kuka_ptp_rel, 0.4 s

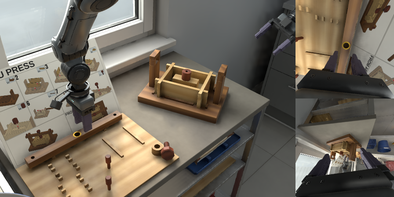R joints -14 46 -12 97 -60 3 -19, 309 -234 199, 14 74 -66, -95 -9 -29, 94. L joints 29 62 -76 64 -40 -5 10, 320 547 75, 0 0 -100, 97 24 0, 43. Torso joints 697. Base. Camera -453 725 756, 70 -38 -60, -47 -88 2

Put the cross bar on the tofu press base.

L: PTP_REL {A1 -0.48, A2 -5.88, A3 -0.88, A4 -9.50, A5 2.14, A6 2.52, A7 -2.97}
